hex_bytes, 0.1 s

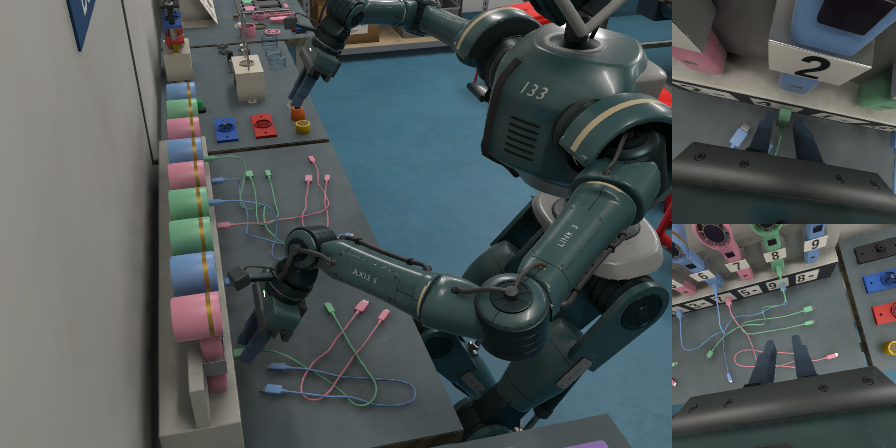R -89 571 1286, -50 86 -11, -22 0 98, 23. L -145 744 732, -51 85 -11, -21 0 98, 28. Base. Camera 791, 0 57 82, 100 1 0

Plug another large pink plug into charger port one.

800800800800800800C9A7C18207947A57FE896AEE800800800
